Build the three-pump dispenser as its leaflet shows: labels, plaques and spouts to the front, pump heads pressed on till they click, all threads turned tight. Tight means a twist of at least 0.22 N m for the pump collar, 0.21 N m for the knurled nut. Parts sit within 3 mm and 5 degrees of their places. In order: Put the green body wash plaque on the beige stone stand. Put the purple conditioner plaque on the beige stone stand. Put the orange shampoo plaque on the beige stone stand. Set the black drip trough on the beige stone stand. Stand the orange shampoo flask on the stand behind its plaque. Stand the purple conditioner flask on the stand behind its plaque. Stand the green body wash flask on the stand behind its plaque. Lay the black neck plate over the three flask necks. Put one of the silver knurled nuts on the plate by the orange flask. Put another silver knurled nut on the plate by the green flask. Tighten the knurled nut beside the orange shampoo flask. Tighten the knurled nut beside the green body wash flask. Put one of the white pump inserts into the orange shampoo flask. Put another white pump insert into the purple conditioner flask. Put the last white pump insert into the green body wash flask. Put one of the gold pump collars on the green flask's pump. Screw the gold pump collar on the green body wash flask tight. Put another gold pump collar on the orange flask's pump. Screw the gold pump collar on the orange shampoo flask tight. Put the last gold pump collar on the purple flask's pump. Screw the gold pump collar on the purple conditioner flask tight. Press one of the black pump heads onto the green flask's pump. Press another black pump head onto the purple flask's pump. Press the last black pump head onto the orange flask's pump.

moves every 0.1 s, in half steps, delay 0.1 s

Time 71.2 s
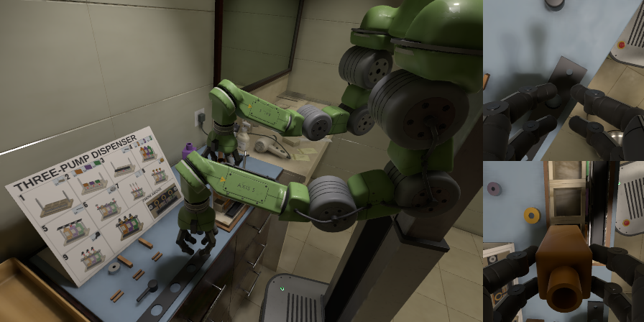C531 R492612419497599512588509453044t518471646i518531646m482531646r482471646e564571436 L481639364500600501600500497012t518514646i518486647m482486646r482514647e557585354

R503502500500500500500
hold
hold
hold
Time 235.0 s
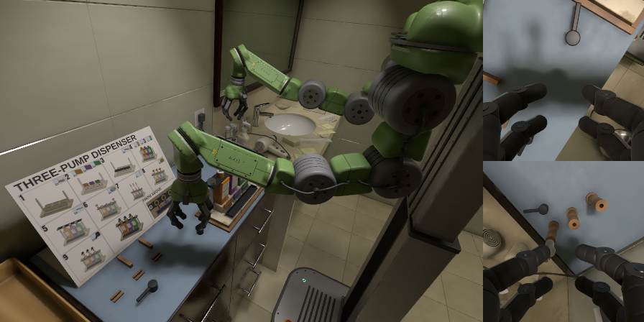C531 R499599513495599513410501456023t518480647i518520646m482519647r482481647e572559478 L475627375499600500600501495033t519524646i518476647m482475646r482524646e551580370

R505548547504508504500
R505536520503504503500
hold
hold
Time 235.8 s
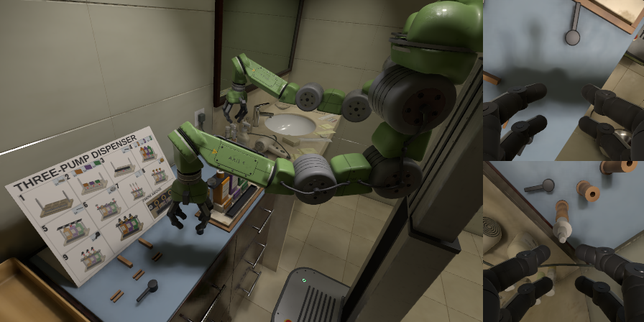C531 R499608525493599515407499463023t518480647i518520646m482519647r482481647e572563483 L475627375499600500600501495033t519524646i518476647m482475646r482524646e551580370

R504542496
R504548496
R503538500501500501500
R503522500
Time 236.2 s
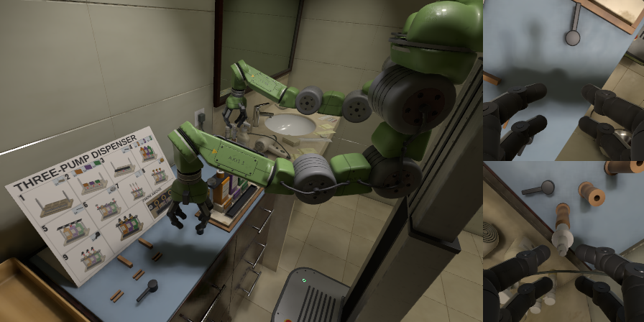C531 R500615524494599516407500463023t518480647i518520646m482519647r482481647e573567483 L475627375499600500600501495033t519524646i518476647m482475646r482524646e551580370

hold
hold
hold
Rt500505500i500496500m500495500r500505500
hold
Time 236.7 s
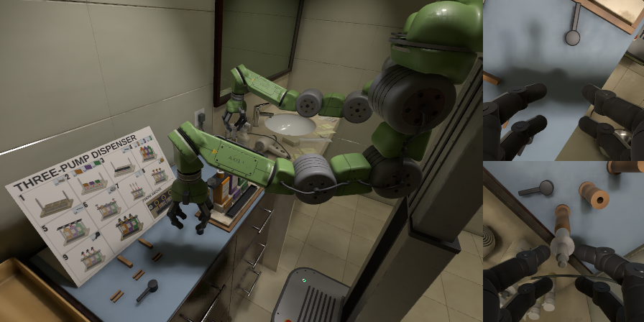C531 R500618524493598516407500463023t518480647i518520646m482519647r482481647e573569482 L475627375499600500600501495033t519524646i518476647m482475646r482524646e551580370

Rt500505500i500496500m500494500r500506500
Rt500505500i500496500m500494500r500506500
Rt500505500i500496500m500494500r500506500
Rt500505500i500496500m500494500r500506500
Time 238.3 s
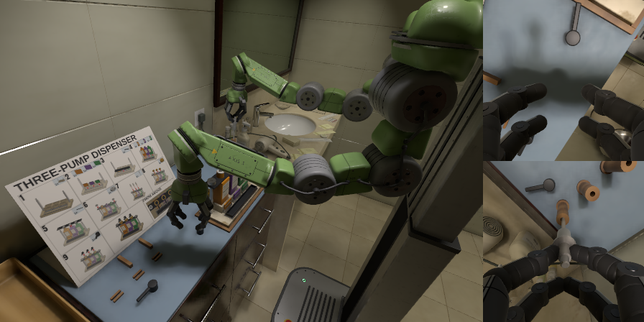C531 R500604525493598516407500463006t518491646i518512646m482505646r482495646e572561483 L475627375500600500600500495033t519524646i518476647m482475646r482524646e551581370

R504404475499496499500
R507424442499494499500
R508446417501494499500
R512462403501494499500
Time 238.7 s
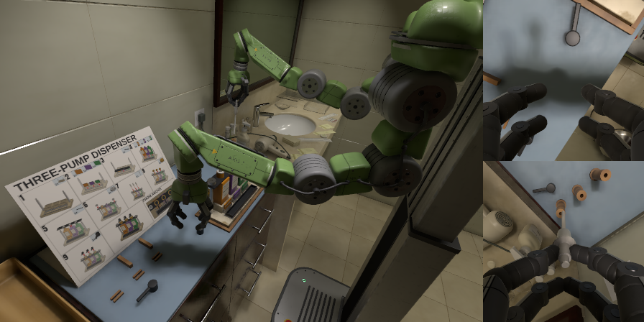C531 R500584519493598516408500461006t518491646i518512646m482505646r482495646e571550481 L475627375500600500600500495033t519524646i518476647m482475646r482524646e551581370

R512470397499494499500
R511474396499494499500
R510476399499494499500
R510476399499492499500
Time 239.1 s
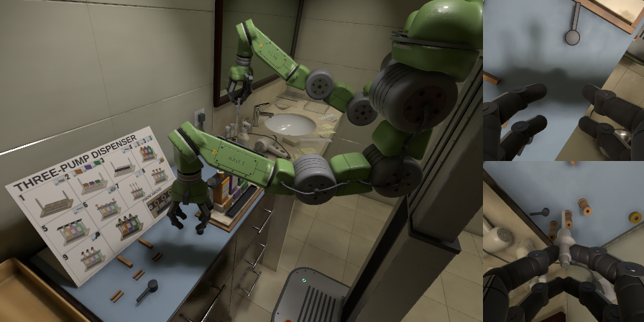C531 R502576497492598516410500457006t518491646i518512646m482505646r482495646e575547470 L475627375500600500600500495033t519524646i518476647m482475646r482524646e551581370

R510474399499492499500
R512474397499494499500
R512478397499494499500
R512480397500494500500
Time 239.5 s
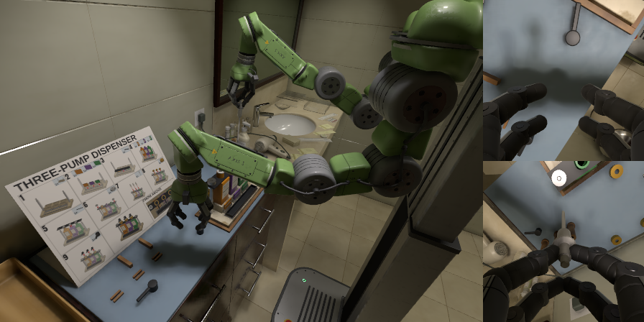C531 R504571475492598516412500452006t518491646i518512646m482505646r482495646e578543459 L475627375500600500600500495033t519524646i518476647m482475646r482524646e551581371

R510496413500494500500
R509522438497494500500
R506532465
R505518487
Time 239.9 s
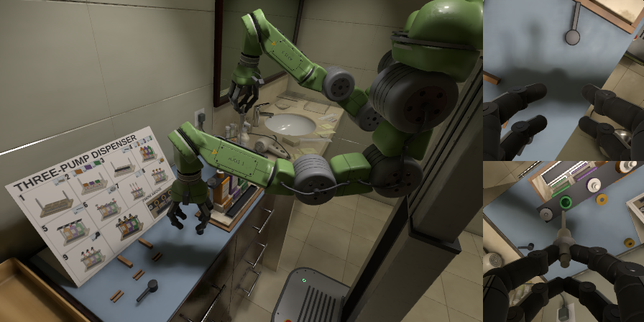C531 R505571456491598515415500448006t518491646i518512646m482505646r482495646e580543451 L475627375500600500600500495033t519524646i518476647m482475646r482524646e551581371

hold
hold
hold
R503506500
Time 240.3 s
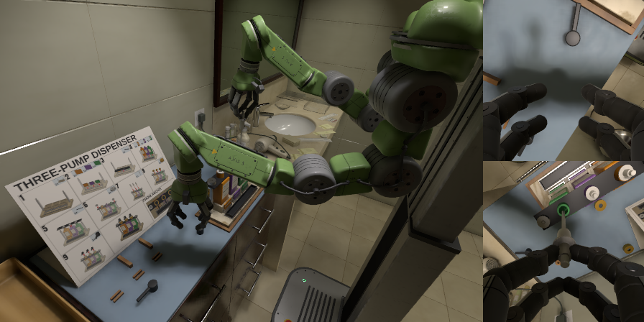C531 R506573454491599515415500448006t518491646i518512646m482505646r482495646e581545451 L475627375500600500600500495033t519524646i518476647m482475646r482524646e551581371

R504516502
R506522503
R506520503499500501500
R504512502
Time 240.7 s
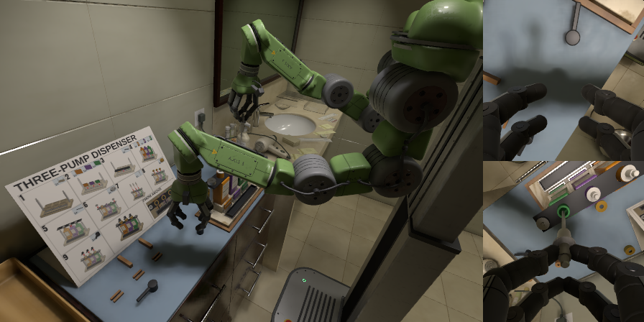C531 R506576454491599515415500448006t518491646i518512646m482505646r482495646e581548451 L475627375500600500600500495033t519524646i518476647m482475646r482524646e551581371

hold
hold
hold
R503534500e504520499
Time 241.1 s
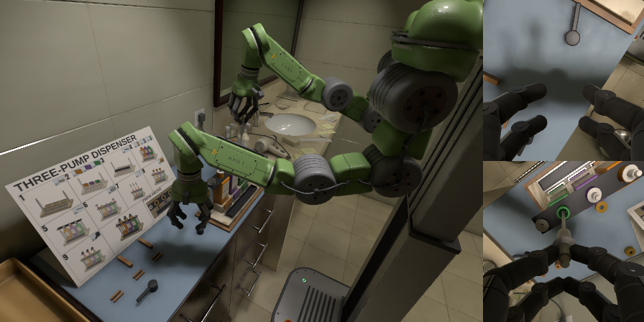C531 R506578454491599514415499448006t518491646i518512646m482505646r482495646e581550451 L475627375499600500600501495033t519524646i518476647m482475646r482524646e551581371

R504572502e514540503
R504588502e514554501 Le499492501
R504582502e511556501 Le500486500
R506570500
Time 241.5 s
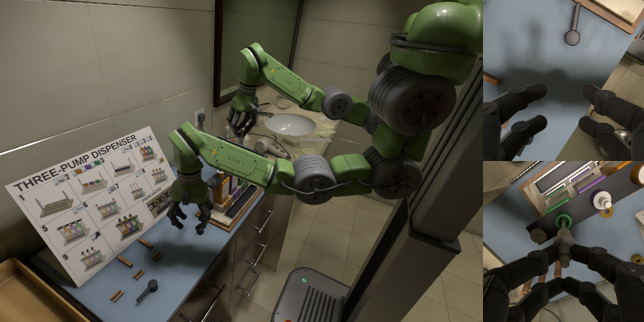C531 R506590454491599514415500448006t518491646i518512646m482505646r482495646e583557451 L475627375500600500600500495033t519524646i518476647m482475646r482524646e551581371

R503554500
R503546500
R503544500
R504534502
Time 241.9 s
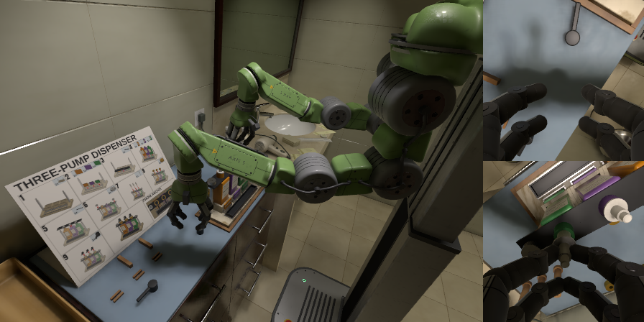C531 R506605454491599514415500448006t518491646i518512646m482505646r482495646e585566451 L475627375500600500600500495033t519524646i518476647m482475646r482524646e551580371

R504520502
R504510502
hold
hold
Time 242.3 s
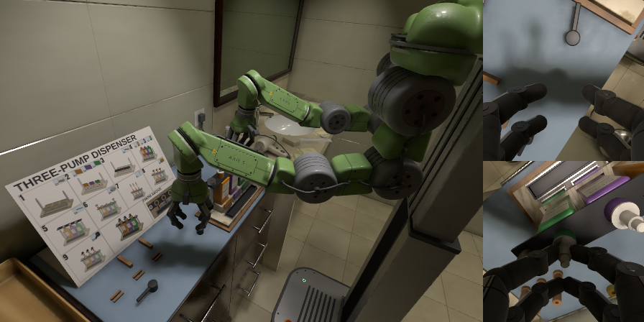C531 R506609454491599514415499448006t518491646i518512646m482505646r482495646e586570451 L475627375499600500600501495033t519524646i518476647m482475646r482524646e551580371

hold
R503498500t500509496i500487495m500489494r500511494 L488498525500488500500
Rt501500500i500499500m500499500r500501500 L469500552500476500500
Rt500499500i500501500m500501500r500499500 L456502570500466500500
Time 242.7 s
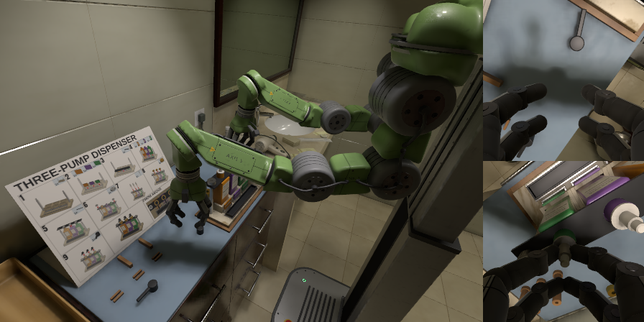C531 R506609454491599514415499448006t518490646i518513646m482505646r482495646e586570451 L474627377500600500600500499033t519524646i518476647m482475646r482524646e550579371

Rt500499500i500501500m500501500r500499500 L449502581500462500500
Rt500498499i500502499m500502499r500498499 L451502588499460501500
R503492500t500498499i500502499m500502499r500498499 L456502591500458503500
R504466502500502500500t500492500i500508500m500511500r500489500 L473504595501458504500e461482543
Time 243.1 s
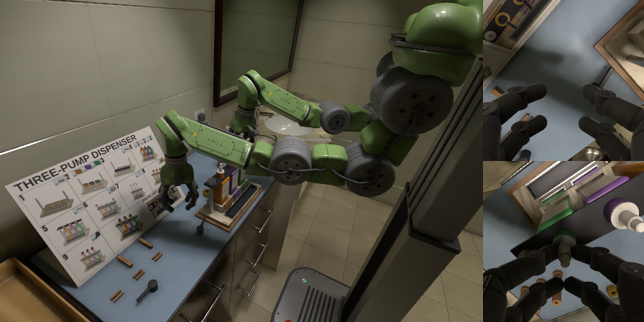C531 R506609454491599514415499448012t519488646i518515646m482508646r482492646e586570451 L461629396501600499596500529033t519524646i518476647m482475646r482524646e538573378

R508442509499506501500t500487500i500513500m500517501r500484501 L493504599501458501500e477488546
R517440539496518501500t500483500i500517500m500520501r500480501 L518508600501458501500
R528452572494528503500i500513500m500516500r500484500 L538510595501460501500
R535474592493534501500t500493500i500507500m500510500r500490500 L555512588501460501500
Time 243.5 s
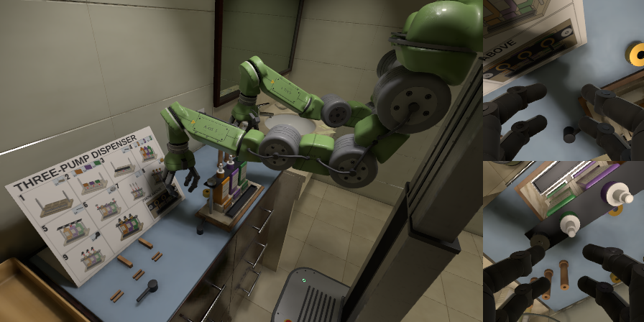C531 R508599460491599513410498456041t519472646i518529646m482525647r482475646e586565453 L461631417500600499582500558033t519524646i518476647m482475646r482524646e532570388

R538490601493536501500i500501500 L564512582501458501500
R538500601494536500500 L569518575501458501500
R539502600496534501500 L563526570501460501500
R542504597496534501500 L547540549500468500500
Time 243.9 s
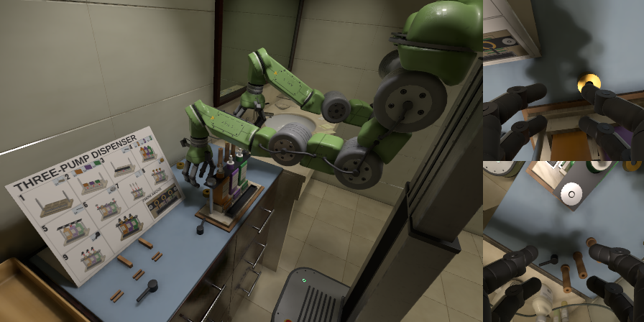C531 R515597481493599510402495481049t519468646i518533646m482532646r482468646e589564461 L474634435499600500560501580033t519524646i518476647m482475646r482524646e540570395

R546506596494536500500e517502539 L527548527500476500500
R549506593496536498500e518498538 L512532510501488499500
R555504590496534498500e521500535
R561504585497534500500e522504534 L501498499
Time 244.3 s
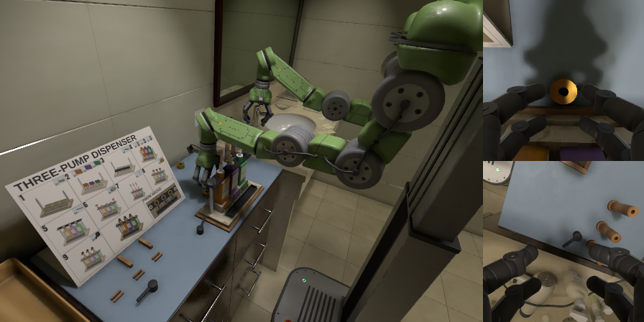C531 R525598502495600507400494508048t519468646i518533646m482532646r482468646e594565470 L479642441500600499548501588033t519524646i518476647m482475646r482524646e543573397

R567506582497534500500e525506531
R573506577496534498500e526504528
R577506573496536498500e527502527
R580508570496536498500e529504525
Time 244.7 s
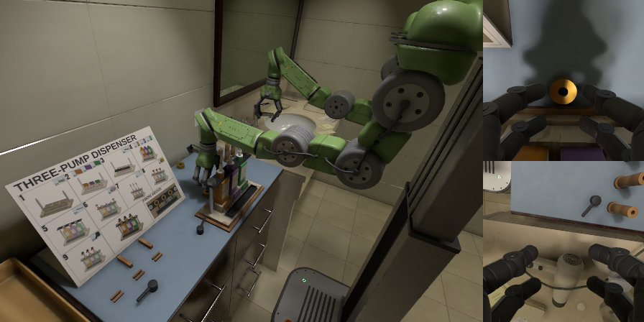C531 R540600520497600504406495533048t519468646i518533646m482532646r482468646e600566476 L479642441500600500548500588033t519524646i518476647m482475646r482524646e543573397

R580508567496534498500e527502524
R582508566497534497500e527498524 Le499506501
R581506565497534497500
R571506557497530497500
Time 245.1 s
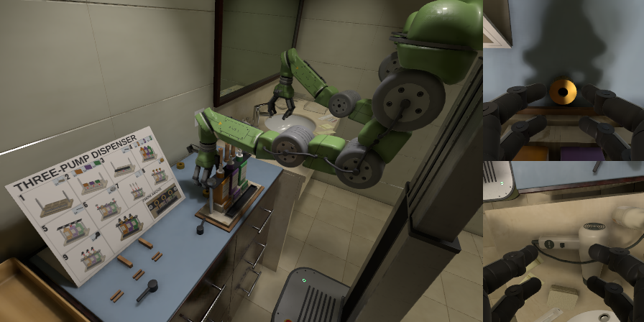C531 R555602534498600502416497554048t519468646i518533646m482532646r482468646e607567481 L479642441500600500548500588033t519524646i518476647m482475646r482524646e543573397

R559504547499524499500
R534502526500514497500
hold
hold
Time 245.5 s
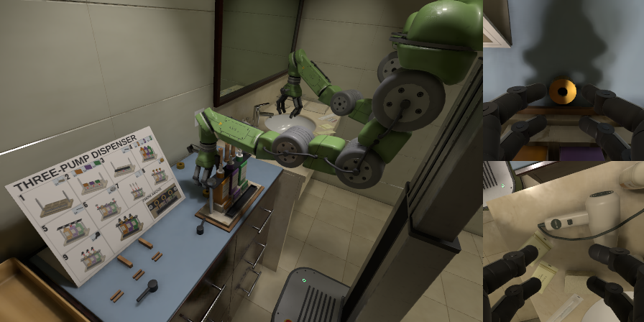C531 R567603544500600500427500569048t519468646i518533646m482532646r482468646e610567485 L479642441500600500548500588033t519524646i518476647m482475646r482524646e543574397

hold
hold
hold
hold
R502498496 L500498497
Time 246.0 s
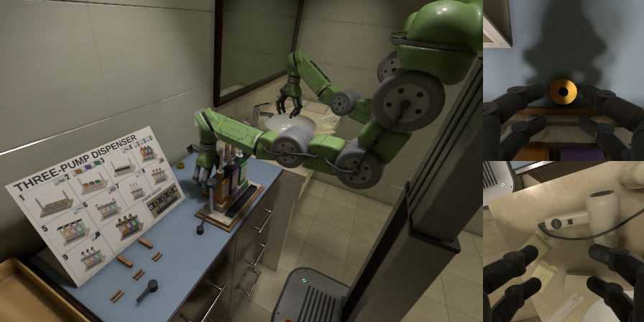C531 R567603544500600500427500568048t519468646i518533646m482532646r482468646e610566485 L479642441500600500548500588033t519524646i518476647m482475646r482524646e543574397

hold
hold
R500498497 L502500496
hold
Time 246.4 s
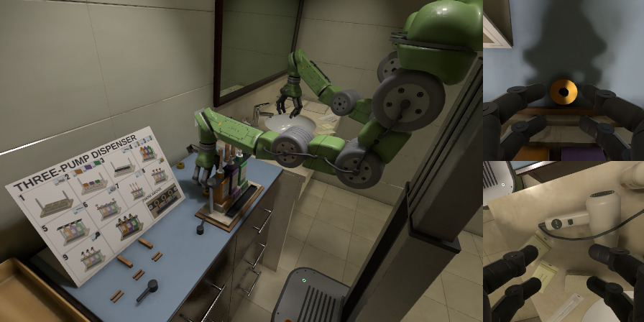C531 R567603544500600500427500568048t519468646i518533646m482532646r482468646e610566485 L479642440500600500548500588033t519524646i518476647m482475646r482524646e543574397

L501512499500498500500
L501538499
L503552497
L503550497501500501500
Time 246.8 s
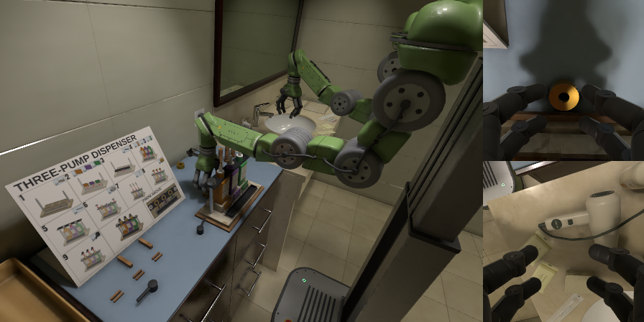C531 R567603544500600500427500568048t519468646i518533646m482532646r482468646e610566485 L479647440500600499547501588033t519524646i518476647m482475646r482524646e542575397

L501532499
L501512499
hold
hold
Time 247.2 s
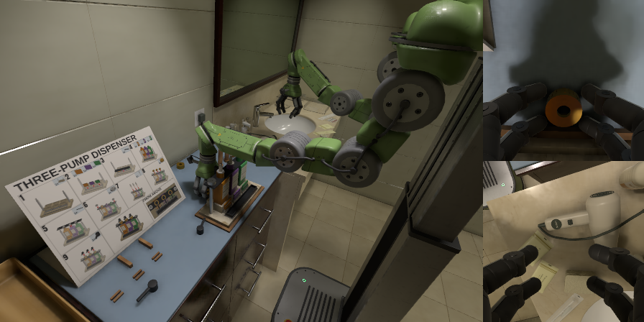C531 R567603544500600500427500568048t519468646i518533646m482532646r482468646e610566485 L479653440499600500547500588033t519524646i518476647m482475646r482524646e542578398

Lt500496500i500505500m500505500r500496500
hold
Lt500496500i500505500r500496500
Lt500496500i500505500m500505500r500496500
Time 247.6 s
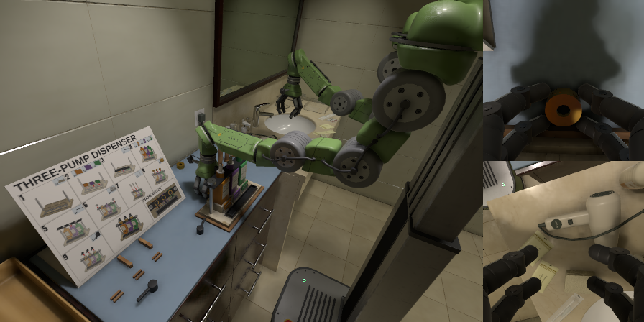C531 R567603544500600500427500568048t519468646i518533646m482532646r482468646e610566485 L479653440499600500547500588027t519521646i518479647m482478646r482522646e542578397

Lt500496500r500496500
Lt500495499i500508498m500507498r500493498
Lt500484493i500524489m500524490r500477490
Lt500498500i500503499m500503500r500498500
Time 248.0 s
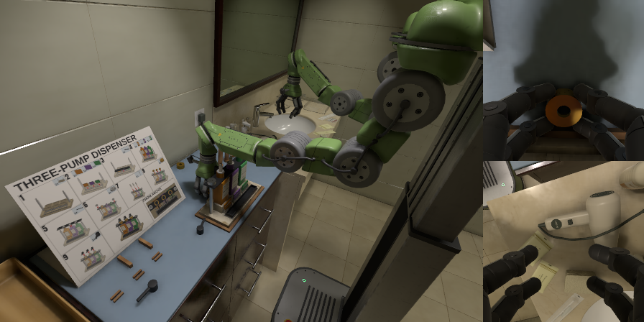C531 R567603544500600500427500568048t519468646i518533646m482532646r482468646e610566485 L479653440499600500547500588015t519516646i518485646m482485646r482516646e542578397

Lt500492497i500511495m500510496r500489496
Lt499486494i500520491m500519491r500479491
L500484497t499487494i500519491m500518491r500480491
L500460497t499491496i500515494m500514494r500485494
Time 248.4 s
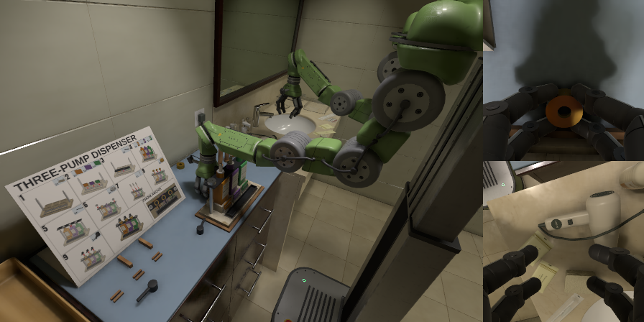C531 R567603544500600500427500568048t519468646i518533646m482532646r482468646e610566485 L479653440499600500547500588011t519514645i518487645m482487645r482514645e542578397

L503442497t499493498i500512496m500511496r500488496
L503436497i500510496m500509496r500490496
L501448499t500494498i500509497m500509497
L501476499t500496498i500507497m500506498r500493497
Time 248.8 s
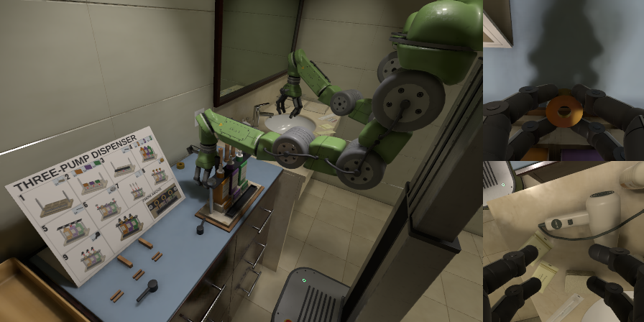C531 R567603544500600500427500568048t519468646i518533646m482532646r482468646e610566485 L479641440499600500547500588012t519515646i518487646m482486645r482515646e543574397

Lt500497499i500504499m500504499r500495499
Lt499499499i500503499m500502499r500497499
Li500503499r500497499
Li500502499m500502499r500497499 B502501505
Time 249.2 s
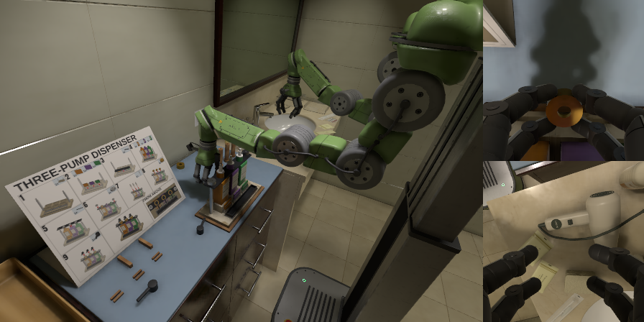C531 R567603544500600500427500568048t519468646i518533646m482532646r482468646e610566485 L479640440499600500547500588013t519516646i518486646m482486646r482515646e543573397

Lt500496499i500505499m500505499r500495498 B507506518
Lt500493497i500510496m500510496r500490496 B515513536
L495502494t500490496i500514494m500513494r500486494 B521519551
Lt500492497i500512495m500511495r500488495 B525523559
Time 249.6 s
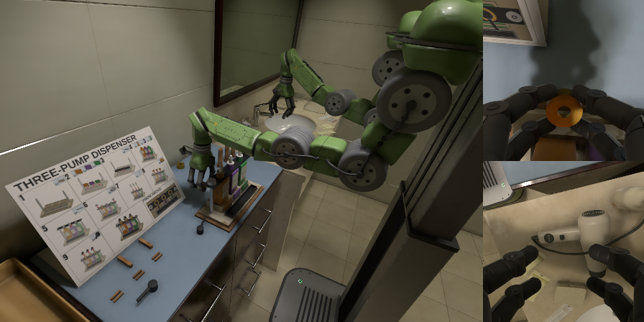C531 R557603540499600500423500564048t519468646i518533646m482532646r482468646e602566483 L474639432499600499542501591013t519515646i518486646m482486646r482515646e539573392

Li500511496m500510497r500489496 B525523560
L500498497501500499500m500510496r500488495 B523521555
B517516543
Lt499493498m500510496r500489496 B509509525
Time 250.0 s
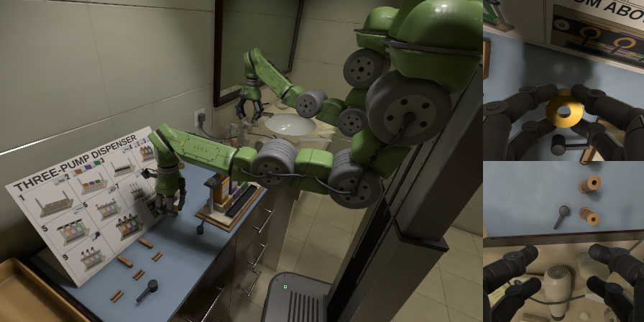C531 R514603518501600501412500548048t519468646i518533646m482532646r482468646e574566474 L454640397500600500524500597011t519514645i518487646m482486645r482514645e529572373

Lt499494498i500510496m500509497r500491497
Lt499495498i500509496m500508497
Lt499496499i500507498m500506498r500493498
L499502501t500497499i500506498m500505499r500494498
